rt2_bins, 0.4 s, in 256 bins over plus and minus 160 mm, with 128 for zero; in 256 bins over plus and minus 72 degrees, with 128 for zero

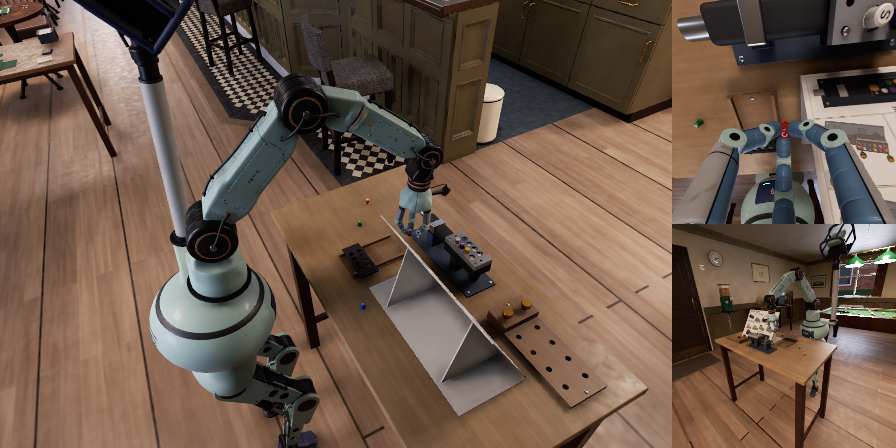R 490 -81 134, -11 1 -99, -57 -82 5, 8, tips 0 -12 147, 11 7 147, -10 6 146. Base. Camera -30 -849 1003, 27 69 -67, 90 -42 -8

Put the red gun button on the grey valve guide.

0 172 66 141 128 131 120 255 128 128 128 128 128 128 128 128 128 128 128 128
